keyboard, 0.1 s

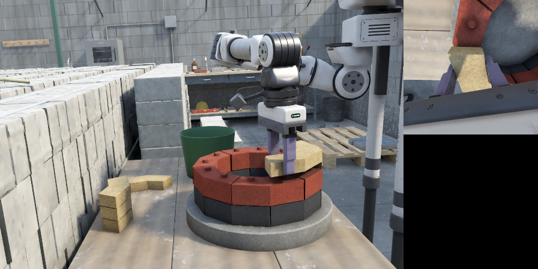R 150 227 716, 1 100 1, -29 0 96, 50. Base. Camera 389, -1 22 98, 100 5 0

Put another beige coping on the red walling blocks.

> f5 z22
